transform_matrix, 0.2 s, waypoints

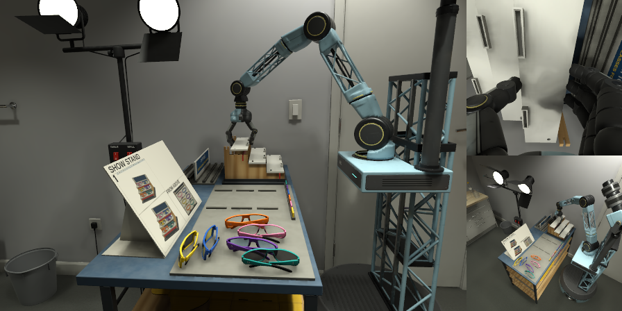R 636 -279 185, 1 0 -100, 100 -1 1, 77, tips 0 -51 176, 30 49 178, 0 49 178, -30 49 178. Base. Camera 527 1260 452, 10 -97 -22, -99 -9 -3
matrix: 0.011 1.000 0.006 0.636 1.000 -0.011 -0.002 -0.279 -0.002 0.006 -1.000 0.185; gripper: 0.077; thumb: 0.000 -0.051 0.176; index: 0.030 0.049 0.178; middle: 0.000 0.049 0.178; ring: -0.030 0.049 0.178
base: 0.000 0.000 0.000

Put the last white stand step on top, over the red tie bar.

matrix: 0.011 1.000 0.018 0.636 1.000 -0.011 -0.006 -0.279 -0.006 0.018 -1.000 0.183; gripper: 0.062; thumb: 0.000 -0.020 0.170; index: 0.030 0.032 0.176; middle: 0.000 0.032 0.176; ring: -0.030 0.032 0.176
